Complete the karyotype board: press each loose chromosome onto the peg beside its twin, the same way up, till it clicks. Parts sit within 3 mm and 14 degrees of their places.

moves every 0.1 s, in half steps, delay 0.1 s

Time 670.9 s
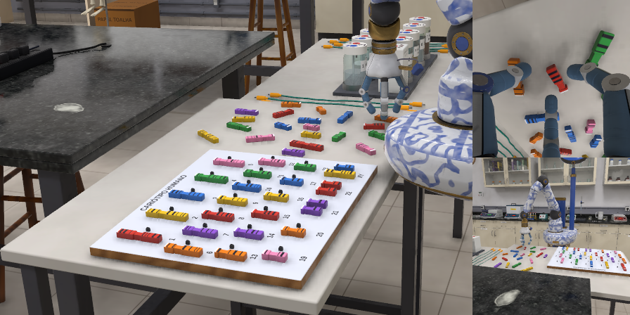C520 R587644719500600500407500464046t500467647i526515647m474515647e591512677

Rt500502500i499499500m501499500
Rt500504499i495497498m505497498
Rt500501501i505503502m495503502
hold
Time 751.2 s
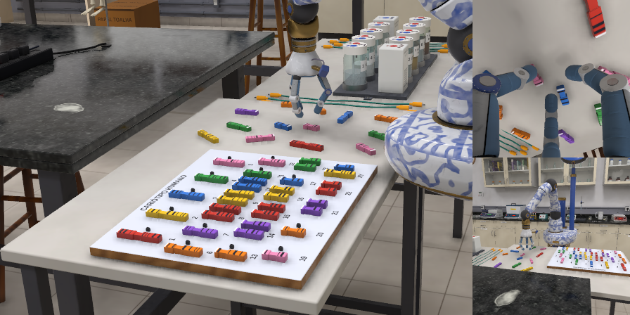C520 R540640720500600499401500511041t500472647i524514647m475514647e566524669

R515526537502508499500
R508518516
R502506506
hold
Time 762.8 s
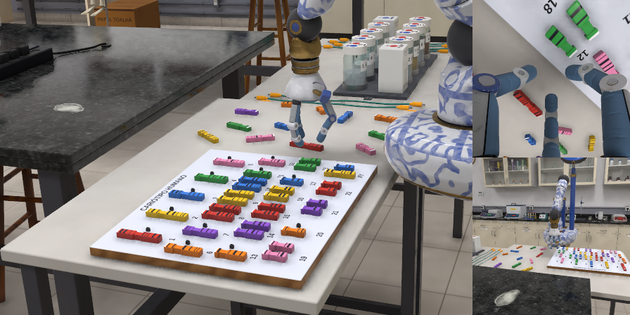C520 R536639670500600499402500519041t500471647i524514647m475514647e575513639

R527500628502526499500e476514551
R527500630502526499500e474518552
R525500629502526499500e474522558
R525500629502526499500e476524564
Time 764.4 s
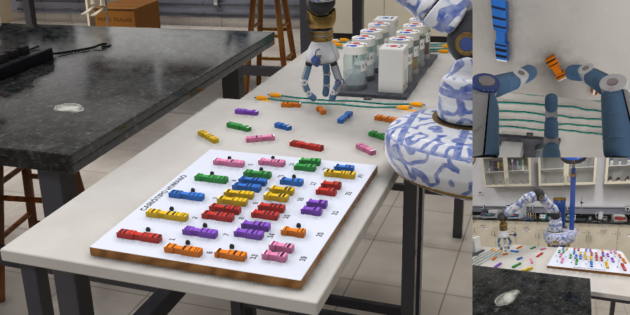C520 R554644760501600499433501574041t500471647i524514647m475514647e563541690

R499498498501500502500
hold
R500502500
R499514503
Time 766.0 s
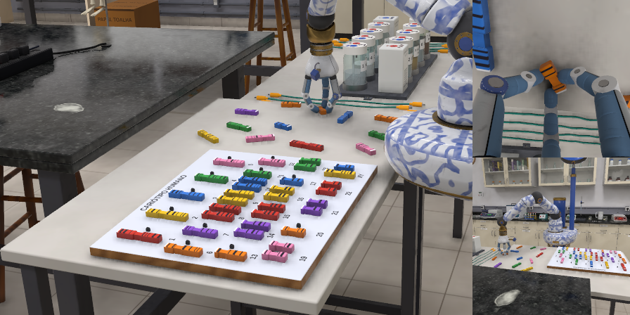C520 R553653760500600500433500574020t500481646i516509645m484508645e562546693

R500480500i496498499
R501462496t500501500
R497448480500498500500
R493444458500494500500m503499499
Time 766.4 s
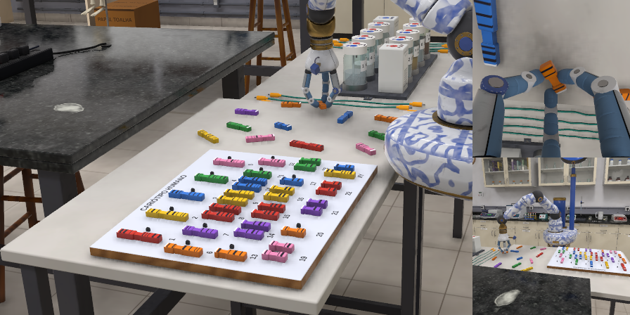C520 R553646759500600500432500574020t500482646i516509646m484508645e563541690

R488452426500488500500
R483466398500484500500e499440420
R480482378499482498500
R477494370499480498500
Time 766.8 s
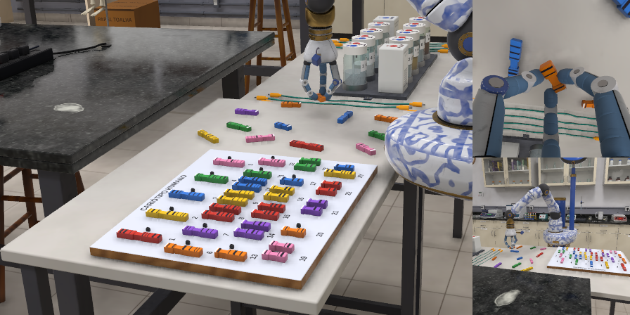C520 R550639743499600501426499568020t500482646i516509646m485508645e564531680

R478500368499480498500i496498498
R478500368497480499500
R478500366497480499500m503500499
R476500366498480501500
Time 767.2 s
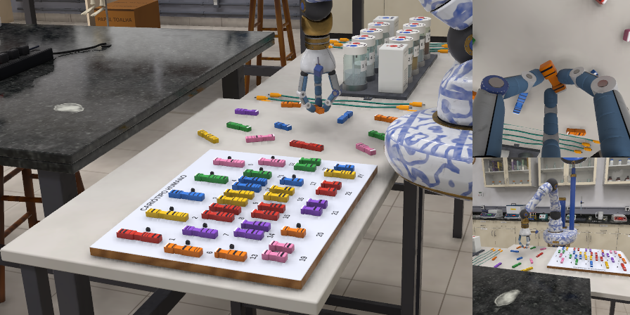C520 R546639715500600500417500556020t500482646i515508646m485508645e567521662

R476500368500480500500e522472426
R476498368500480500500e523478428
R476498366497480499500e525482434
R478500368497480499500e525484440
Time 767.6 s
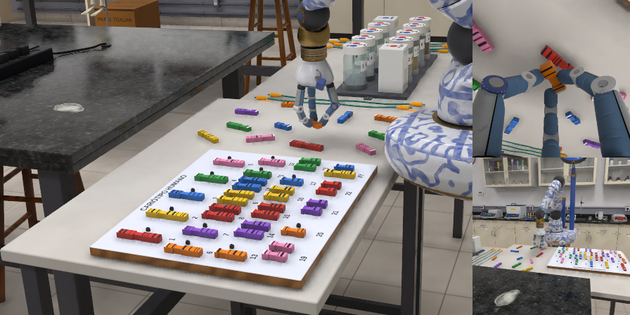C520 R541639687500600501410499543020t500482646i515508646m485508645e572515647

R478500368498480501500e524488443
R478500368498480501500m504500499
R478500368498480501500
R478500368498482501500
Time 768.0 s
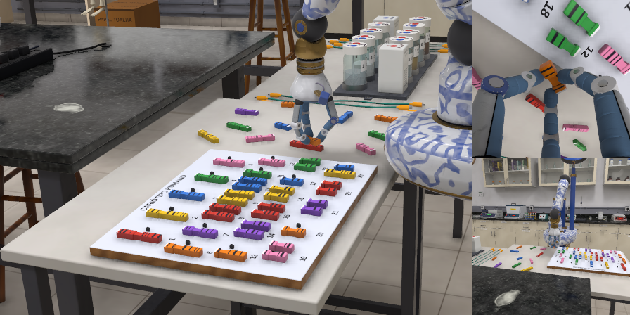C520 R536639656500600501404500528020t500482646i516508646m485508645e578512631

R478498366498480501500m503500499
R478498366497480499500t500502499i496499499m503499499
R476500366497480499500
R476500368498480501500e508518440
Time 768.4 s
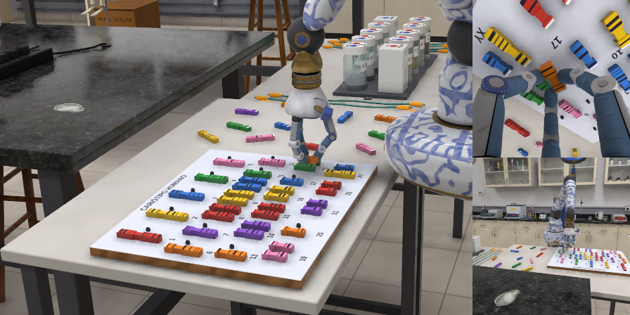C520 R532639631500600501401500516019t500482645i516509646m485508645e581512622

R478500368498480501500i496498498
R480500367498480501500
R478502368498480501500
R477502370498482501500
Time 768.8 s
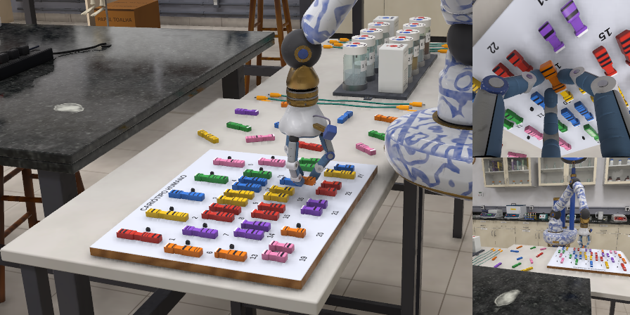C520 R527639600500600501400500499019t500482645i516509646m485508645e583518607

R481508386498484501500
R485512405498486501500t500501500
R489516434498488501500
R492518458
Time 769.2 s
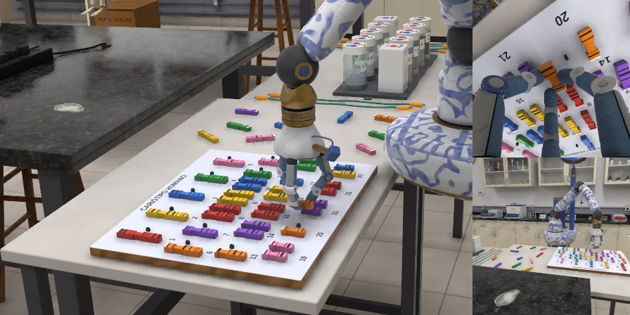C520 R524641581500600501401500490019t500482646i516508646m485508645e582523599

R496514482498498501500
hold
hold
hold
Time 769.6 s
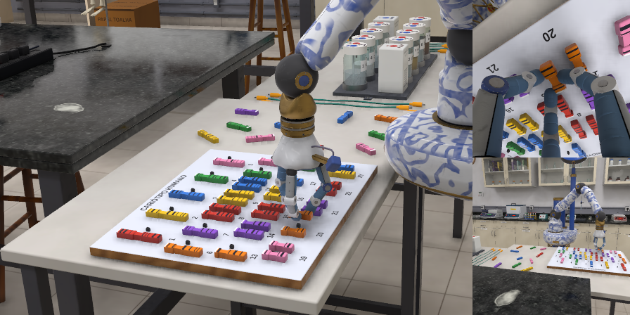C520 R523643577500600500401500488019t500482646i516508646m485508645e580527596

hold
R500500500
R498504501e502504493
R496510501m504500499
R498512501
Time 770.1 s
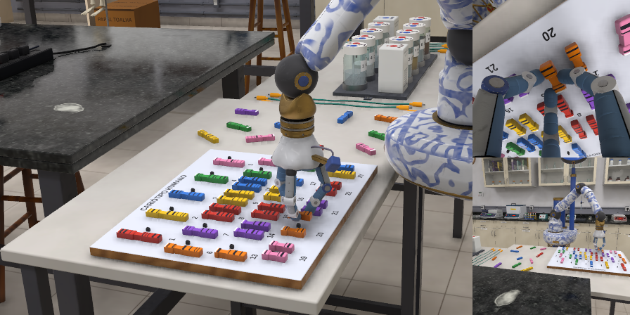C520 R523644577500600500401500488019t500482646i516508646m485508645e580527595

R498510501
R500510500
R500510500m503499499
R500508500
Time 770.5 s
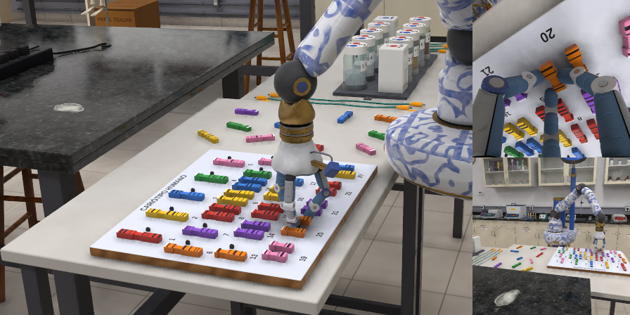C520 R523646577500600500401500488019t500482646i516508646m485508646e579528595

R501506502
R500506500t500502500
hold
R500500500t500502499
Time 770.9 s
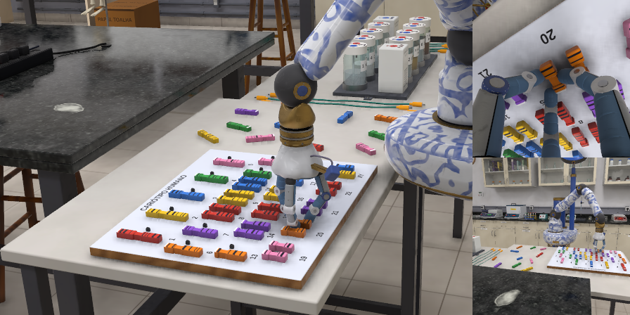C520 R523648577500600500401500488019t500482646i516508646m485508646e579529595

Rt500503499m504499499
Rt500502499i496499499m503499499
Rt500501500i498499500m502500500
R501498502t500499500i500499500m500500499
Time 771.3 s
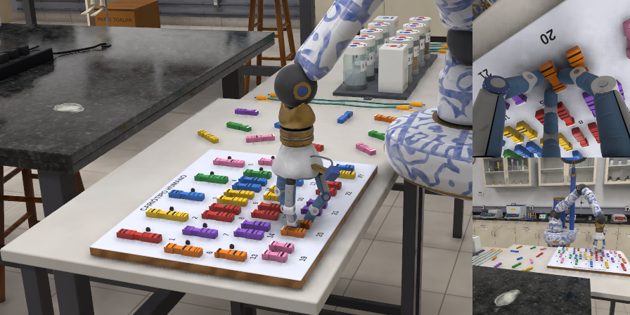C520 R523647577500600500401500488019t500483646i516509646m485508646e579529595

Ri501500500m499501500
R501496502t500498500i501501500m498501500
R501490502t500497500i502501499
R501480502t500497500i502502499m497502500
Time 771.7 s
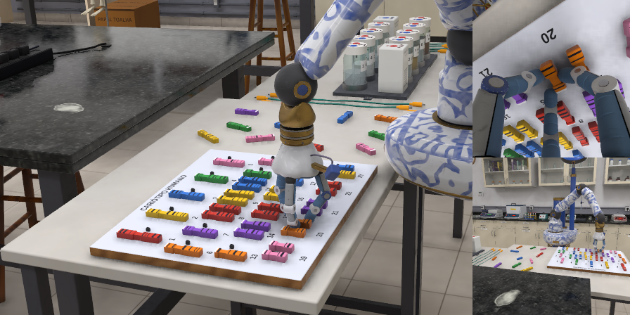C520 R523647578500600500401500488022t500481646i517509646m484509646e579529595

R500478500500492500500t500497500
R500480500500478500500i502501500m498502500
R501488497500468500500t500505501i496498501m505498501
R500494494500466500500t500511501i492496501m509495501
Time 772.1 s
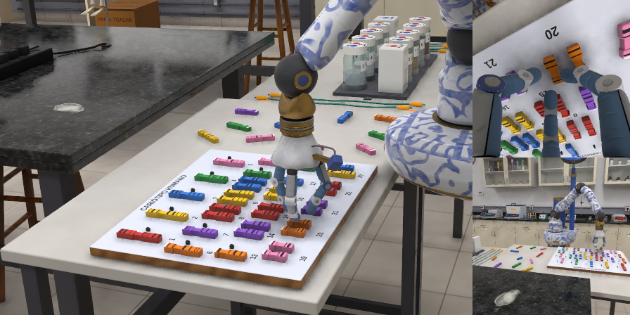C520 R523643578500600500402500478028t500478646i519511646m481510646e580526597

R499500492500466500500t500511500i491495501m509495500
R499504492500466500500t500505498i494497498m506497497
R501506496500466500500t500516492i480489488m520489488
R499506498502466499500t500502499i497499499m502499499
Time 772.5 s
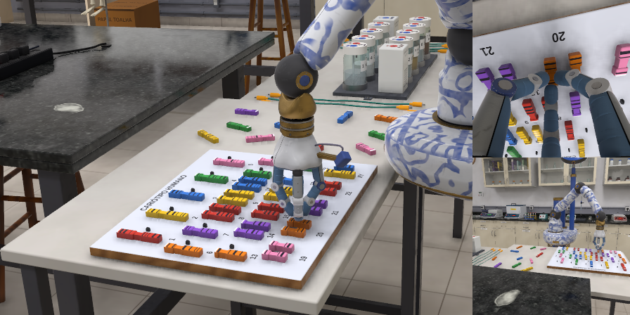C520 R523643576499600500412499452000t500492644i507504644m494504643e578526599

R499508498500472500500t500509495i488493493m511494493
R500514500t500504498i494497497m506497497
R500518500t500499501i500500501m500500501
R501520502t500499501i501501501
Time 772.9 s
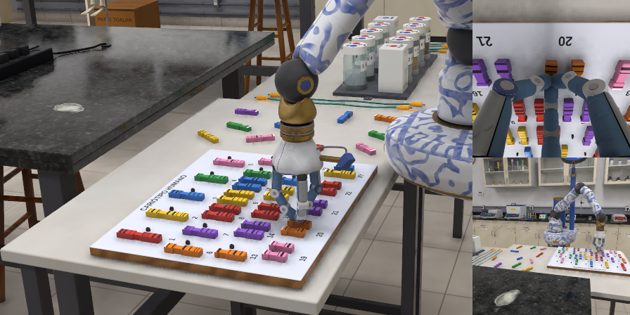C520 R523645576499600500419499441000t500493644i506504644m494504644e577527599

R501526502t500505498i493496495m508495495
R500530500t500512494i485491489m516490489
R500530500t500514492i481488486m519488485
R497530499t500516490i478485482m523486481
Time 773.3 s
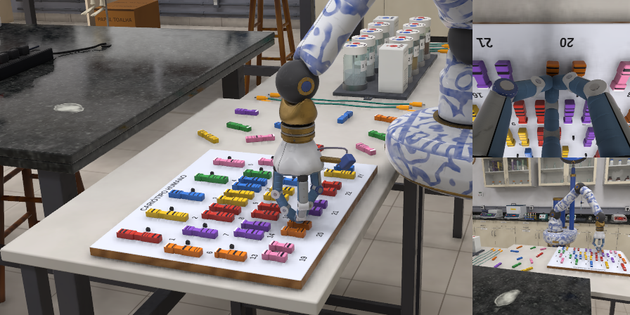C520 R523646576499600499419499441000t500495642i505505643m494504644e576527599

R497520499t500514492i480487485m521487484e498514488
R497504499t500505498i491493494m510493493
R497484499502500499500t500491503i506502502m494502501
R497462499t500481504i516508503m484509503
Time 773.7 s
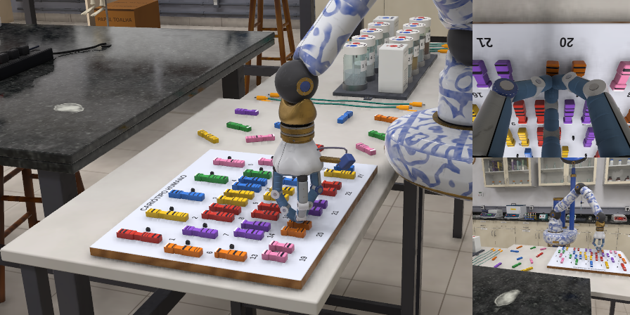C520 R523645576500600500419500441000t500493643i506504643m494504644e577527599

R500456500t500480503i518510503m482511503
R500474500
R500494500
Rt500498500
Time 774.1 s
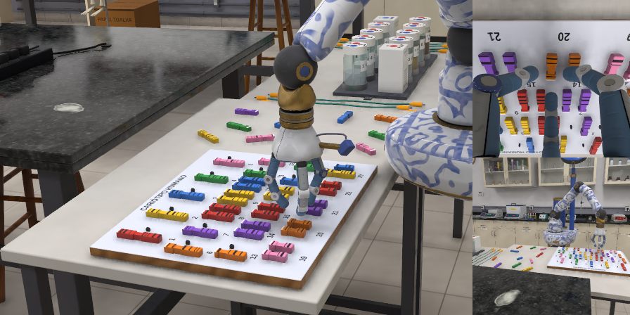C520 R523639576500600500419500441039t500472647i523514647m476514647e579524600

hold
R500500511500508500500
R496500531500518500500
R492498562500534500500
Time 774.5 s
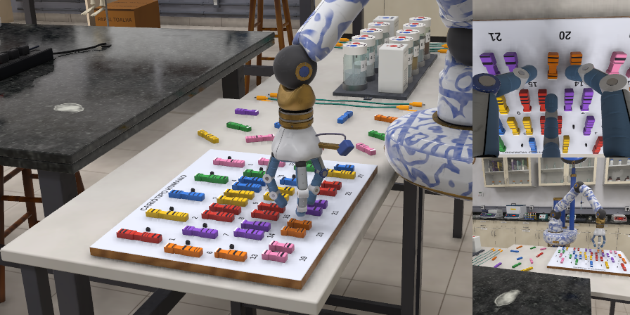C520 R522639579500600500416500446041t500472647i524514647m475514647e579524601

R491498594500552500500
R487498617501566502500
R485500631501574502500
R486500634501576502500e487490530
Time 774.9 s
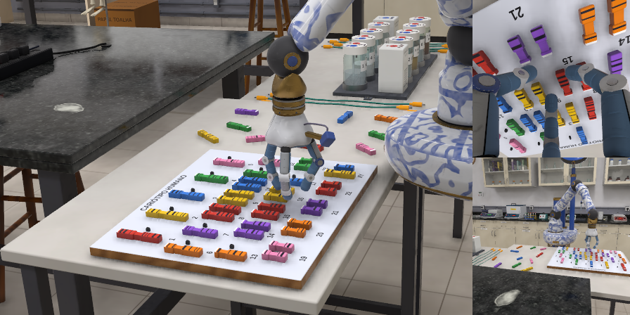C520 R520639598499600500402500481041t500472647i524514647m475514647e579521606

R487498636501576502500e485496529
R485498637501576502500e479500531
R485500637501576502500
R487500636500576500500
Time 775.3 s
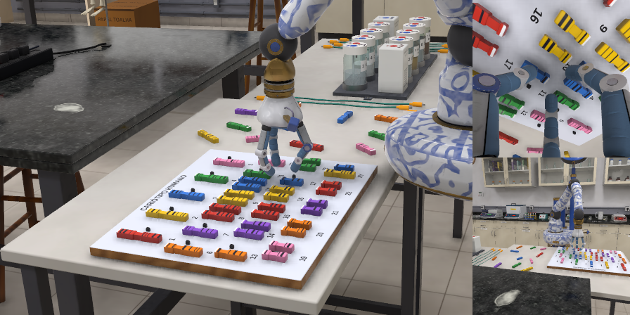C520 R517639626499600500407499536041t500472647i524514647m475514647e575519613

R487500636501578502500
R487500636503578501500
R487500636503576501500
R486500634501576502500e451530536
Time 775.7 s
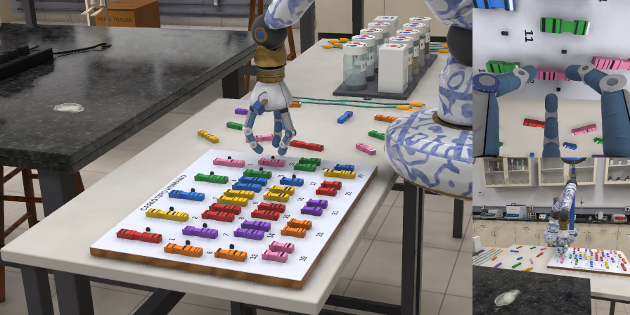C520 R514639658499600501446499584041t500472647i524514647m475514647e565523623

R487500636501576502500e448536540
R486500634501576502500e448540546
R486500634501576504500e451544554
R486500634501576504500e451548560
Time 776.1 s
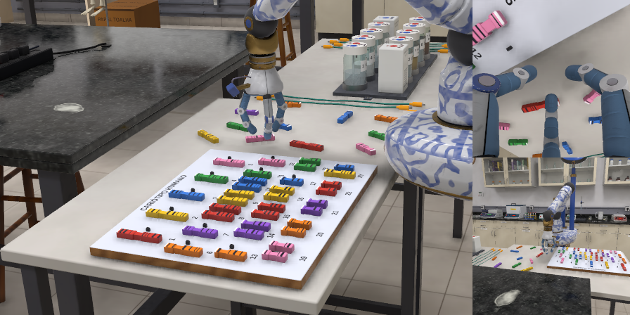C520 R511639683499600501493499600041t500472647i524514647m475514647e557529630

R486500634501576504500e454552567
R486500634501576504500e459556574
R486500634501576504500e464562583
R486500634499576504500e471566591
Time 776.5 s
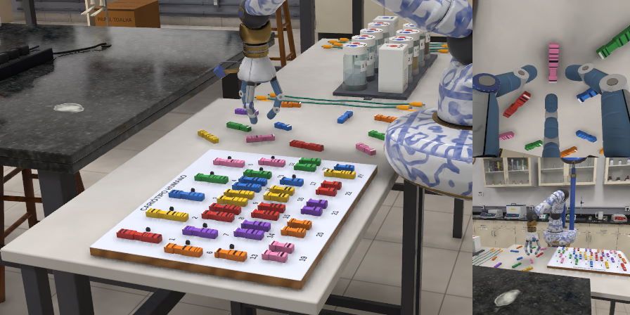C520 R508639715499600502553499585041t500472647i524514647m475514647e545544649

R486502634499576504500
R486502633501576504500
R485502635501576504500
R485506624499572504500
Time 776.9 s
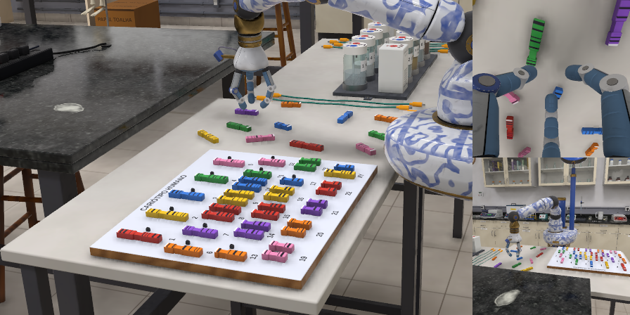C520 R505639743499600502590500544041t500472647i524514647m475514647e543559672

R487514607499562504500
R490520580502546506500
R492524554501532504500
R494520530501518504500
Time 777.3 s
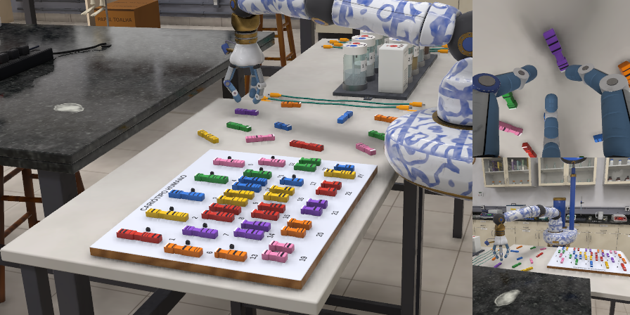C520 R504642760498600502599502511041t500472647i524514647m475514647e549571690

R496512514
hold
hold
R498498501
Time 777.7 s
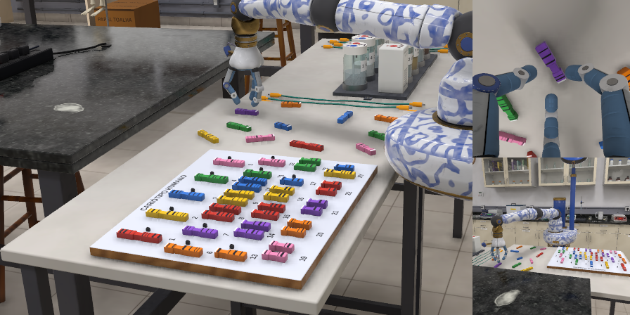C520 R503644763497600502600502506041t500472647i524514647m475514647e553577696

hold
hold
R500512500
R500526500
R500534500
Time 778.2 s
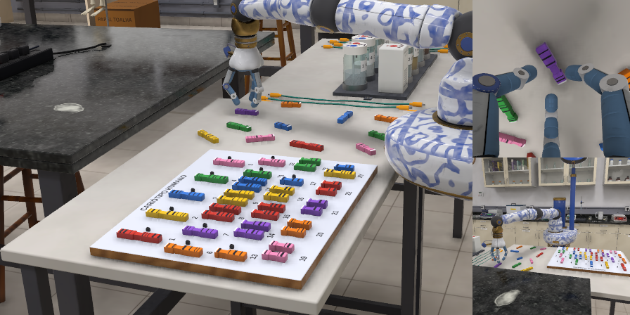C520 R503646763497600503600503506041t500472647i524514647m475514647e552577696

R500534500t500503500i497498500m503498500
R500526500t500508500i493496500m508495500
R500516500t500505500i497498500m503498500
Rt500504499i494497498m506497498
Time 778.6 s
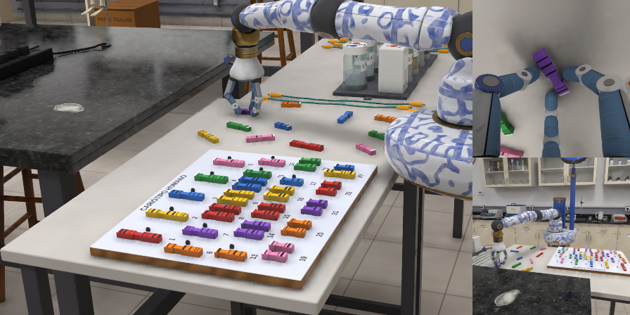C520 R503652763497600503600503506030t500478647i520512647m480511647e552581696

Rt500504499i494497498m505497498
Ri495497498m505497498
Rm503498499
Rt500502499i497498499
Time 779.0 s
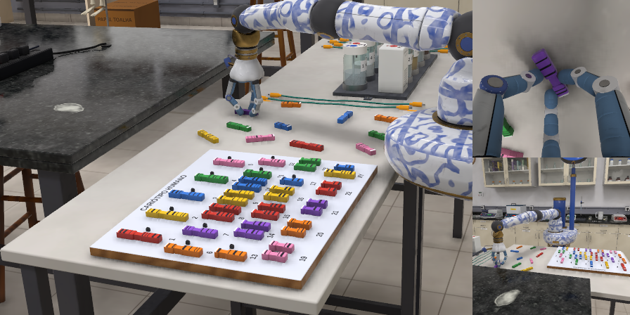C520 R503652763497600503600503506022t500481646i516509645m484509645e552581696

Rm503499499
R500496500
R500480500t500501500
R501462497
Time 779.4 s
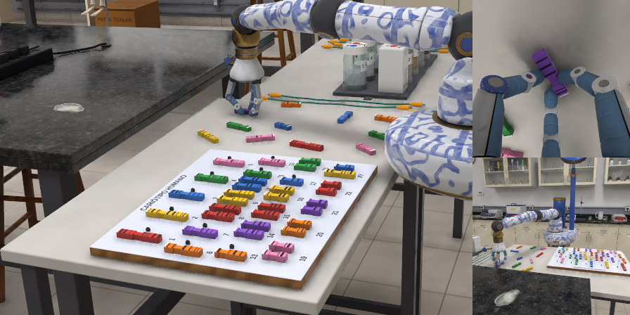C520 R503652763497600503600503506020t500482645i516509645m484509645e552581696

R498448482499490498500
R494444460501478497500
R489454427501462497500i496499499e456432407
R487468398501450497500e455430385
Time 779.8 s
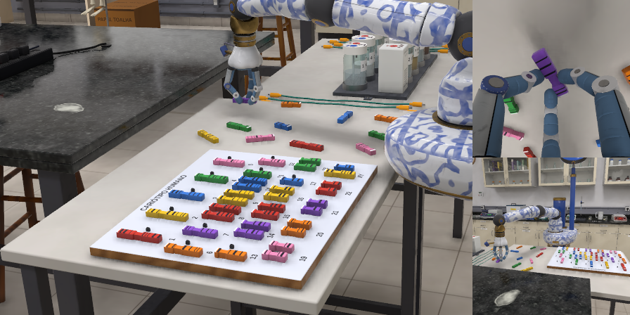C520 R502642758497600503599502517020t500482646i516509645m484509645e549572691

R485482380501440497500e463434379
R486492371501434496500
R485498369501432496500
R483498368501432496500
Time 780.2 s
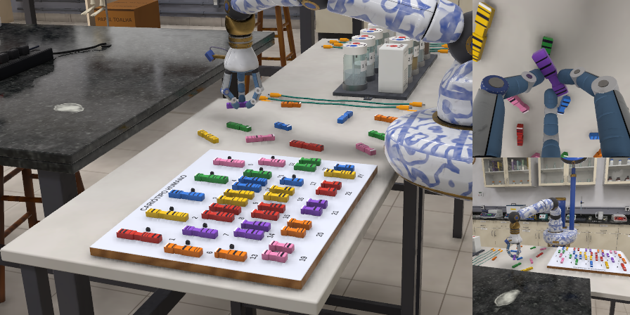C520 R499639732497600503582501557020t500482646i516509646m484508645e542558666

R483498368501432496500
R483500368499434496500i496498499e511464411
R483500370499434496500e515468416
R483500370499434496500e519470423
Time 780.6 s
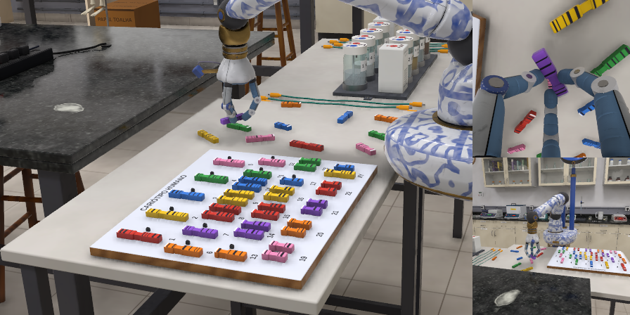C520 R495639701498600502540499592020t500482646i516509646m484508645e544546642

R483498370501434496500i496498498
R483498370501434496500t500502500m503499500
R483500370499434496500
R483500370499434498500m504500499
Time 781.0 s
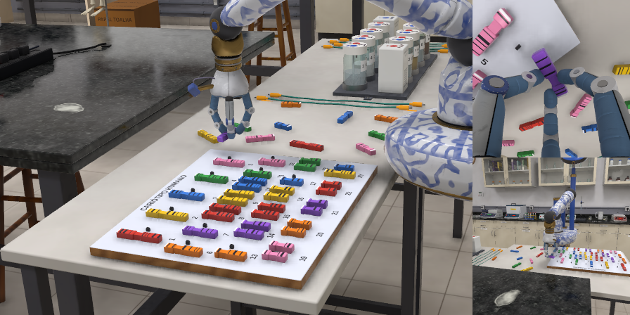C520 R492639677499600502498498600020t500482646i515508646m484508646e548541630

R483500370499434498500e524486447
R483500370499434498500t500501499e520494448
R483500370497434497500e520498455
R483500370497434499500
